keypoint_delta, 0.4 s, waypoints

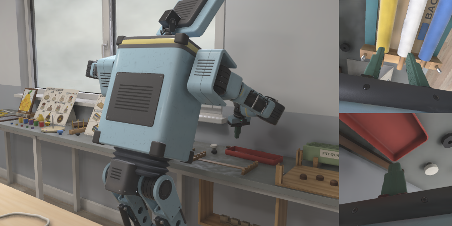R 369 416 1813, -3 95 30, -95 6 -29, 0. L -109 342 1942, 0 100 0, -61 0 -79, 40. Base. Camera 1274, 0 16 99, 100 -1 0

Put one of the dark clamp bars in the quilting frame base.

R544563524526482536515479553 L500500500500500500500500500 B500500500
